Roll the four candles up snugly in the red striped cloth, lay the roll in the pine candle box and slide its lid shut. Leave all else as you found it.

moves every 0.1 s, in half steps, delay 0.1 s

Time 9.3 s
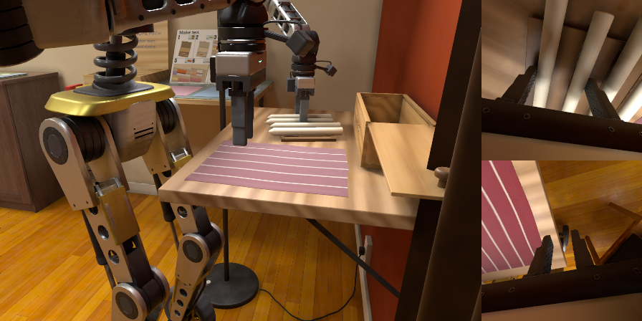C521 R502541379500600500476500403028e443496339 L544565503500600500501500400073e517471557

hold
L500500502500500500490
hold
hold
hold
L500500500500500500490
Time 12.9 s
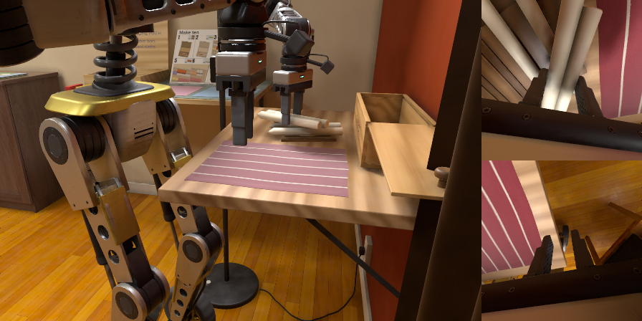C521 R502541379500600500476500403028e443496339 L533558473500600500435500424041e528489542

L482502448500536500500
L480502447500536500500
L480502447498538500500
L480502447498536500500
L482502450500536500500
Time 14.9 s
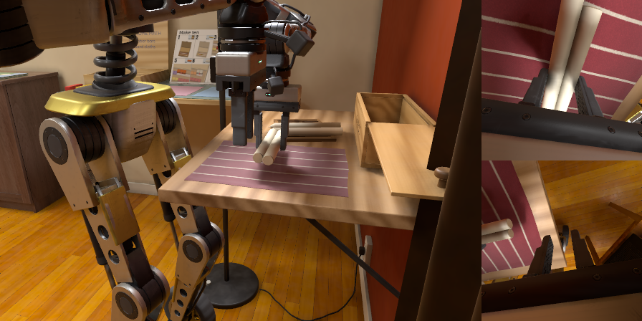C521 R502541379500600500476500403028e443496339 L517560427500600500403500524041e537504496

L503538494
L502534496
L500520498
L500510500
L500502500500500500510
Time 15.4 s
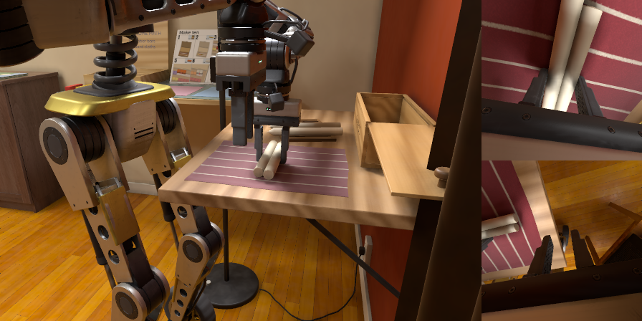C521 R502541379500600500476500403028e443496339 L517568426500600500403500524041e535507496

L500500500500500500503
hold
L500500500
hold
hold
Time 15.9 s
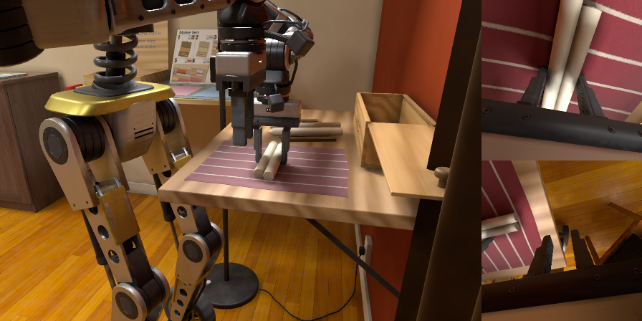C521 R502541379500600500476500403028e443496339 L517568426500600500403500524044e535507496

hold
hold
L500478500
L502458502
L504454504500496500500
L505462509500492500500
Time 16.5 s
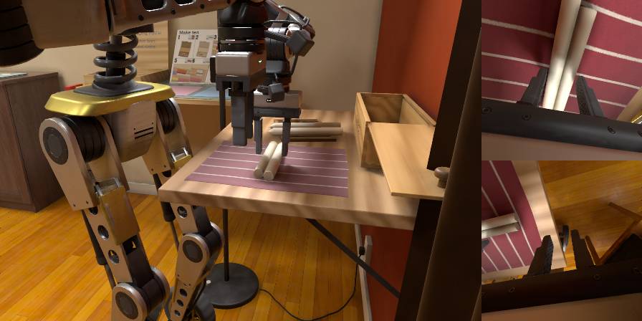C521 R502541379500600500476500403028e443496339 L517562427500600500403500524044e536505496

L510474519500482500500
L514488532500470500500
L518494538500464500500
L519496541500464500497
L519496541500464500500
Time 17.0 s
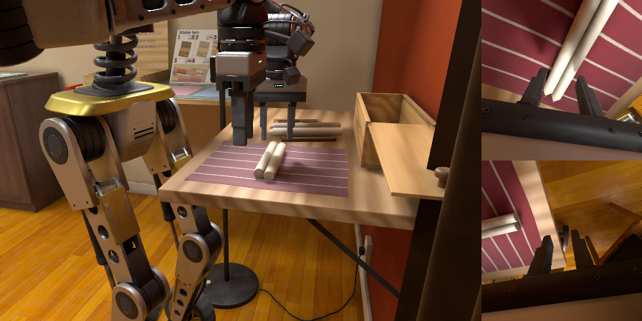C521 R502541379500600500476500403028e443496339 L521557434500600500400500500043e537503503

L520498539500464502500
L520496539500464500500
L519496541502464500500
L521496541502464500500
L519496541500464500497
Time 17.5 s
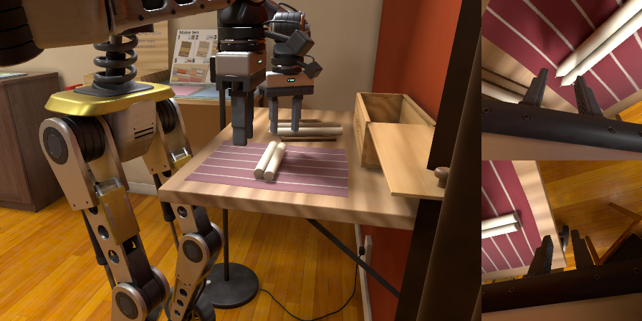C521 R502541379500600500476500403028e443496339 L526556445500600500406500466041e536502515

L519496541500464500497
L520496539500464500500
L520496539500464500500
L519496541500464500500
L519496541500462500500
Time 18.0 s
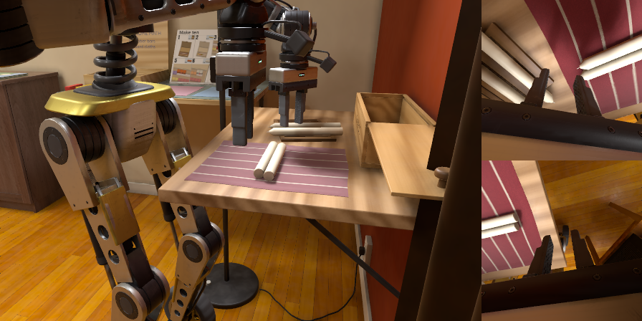C521 R502541379500600500476500403028e443496339 L531555456500600500423500436038e533498527

L520496539500462500500
L520496539500464500500
L521496541500464500497e490472535
L519498541500464500500e490470535
L519496541500464500500
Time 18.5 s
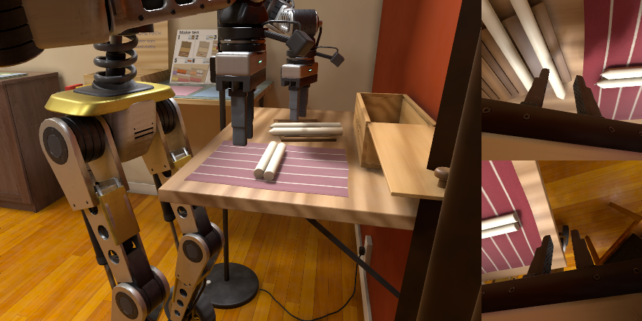C521 R502541379500600500476500403028e443496339 L537553467500600500450500413038e530492537

L519496541500464500500
L520496539500464500496
L520496539500464500500
L520496539500464500500
L519496541500464500500
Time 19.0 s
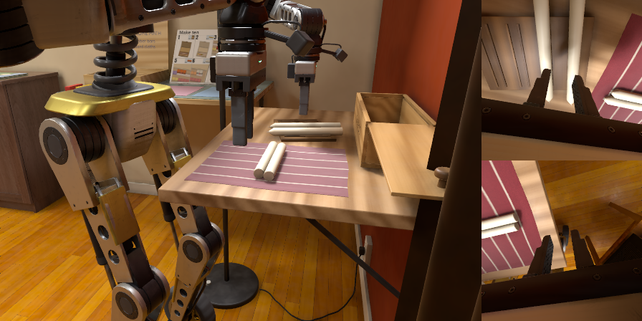C521 R502541379500600500476500403028e443496339 L542552478500600500482500402034e526485546

L520496539500466500500
L511498523500478500500
hold
L500500500
hold
L500502500
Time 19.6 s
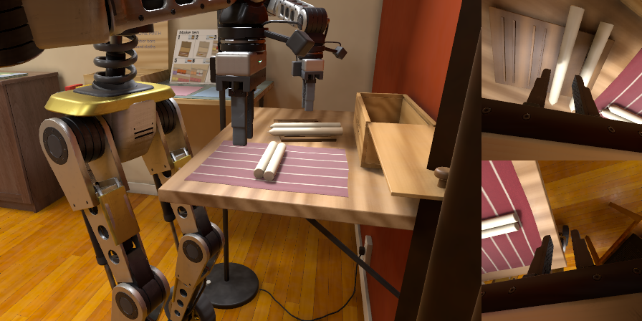C521 R502541379500600500476500403028e443496339 L545552484500600500502500400034e523480551

L500520500
L500542500
L500550500
L500548498
L500536500
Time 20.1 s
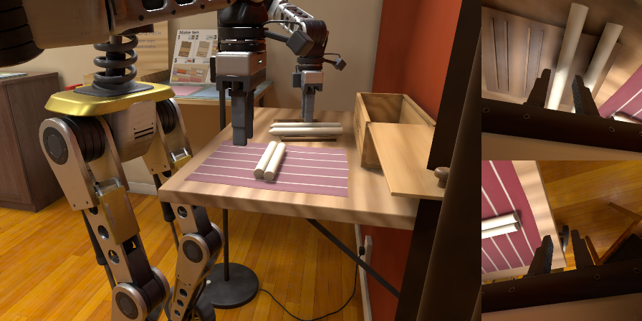C521 R502541379500600500476500403028e443496339 L545560484500600500502500400034e523483549

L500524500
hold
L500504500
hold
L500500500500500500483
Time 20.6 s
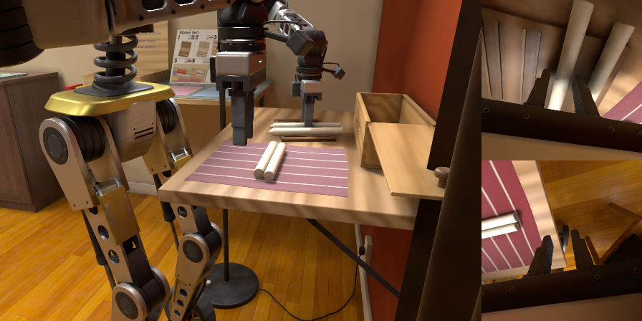C521 R502541379500600500476500403028e443496339 L545565484500600500502500400034e523486548

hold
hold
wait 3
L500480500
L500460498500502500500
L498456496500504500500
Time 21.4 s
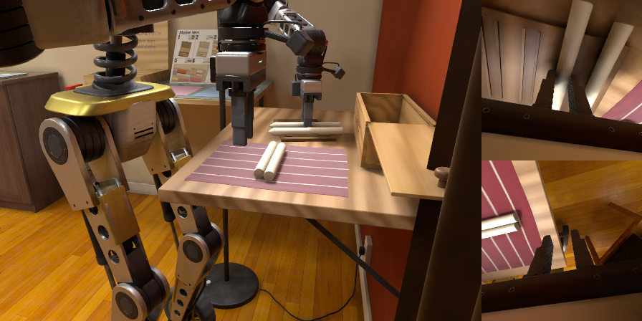C521 R502541379500600500476500403028e443497339 L545563484500600500502500400020e523485549

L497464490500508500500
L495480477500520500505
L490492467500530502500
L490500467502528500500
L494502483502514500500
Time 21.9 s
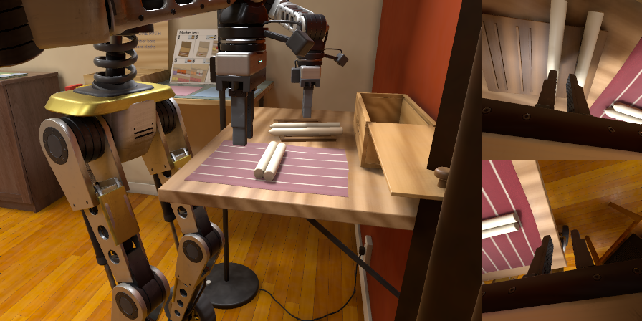C521 R502541379500600500476500403028e443497339 L544556479500600500488500401016e525485547

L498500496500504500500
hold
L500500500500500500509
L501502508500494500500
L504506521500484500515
